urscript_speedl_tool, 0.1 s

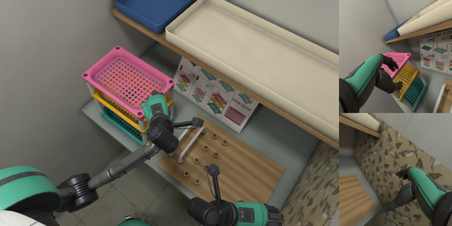R 241 772 119, 34 94 9, 94 -33 -11, 96, tips 15 -12 123, 21 106 124, 4 106 125, -13 107 122, -28 104 102. L -29 745 448, 1 91 41, 28 39 -88, 41, tips 15 -19 124, 24 -74 126, 7 -75 125, -10 -40 65, -22 -39 59. Camera 1094, 0 87 50, 100 0 0

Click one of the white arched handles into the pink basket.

speedl(in_tool([0.000, 0.000, 0.000, 0.00, 0.00, 0.00]), a=5) # right
rq_move(0) # right
set_thumb([0.000, 0.000, 0.000]) # right
set_index([0.000, 0.000, 0.000]) # right
set_middle([0.000, 0.000, 0.000]) # right
set_ring([0.000, 0.000, 0.000]) # right
set_little([0.000, 0.000, 0.000]) # right
speedl(in_tool([0.098, 0.086, 0.174, -0.14, -0.21, -0.43]), a=5) # left
rq_move(147) # left
set_thumb([0.000, 0.000, 0.000]) # left
set_index([0.000, 0.000, 0.000]) # left
set_middle([0.000, 0.000, 0.000]) # left
set_ring([0.000, -0.001, 0.010]) # left
set_little([0.000, 0.000, 0.000]) # left
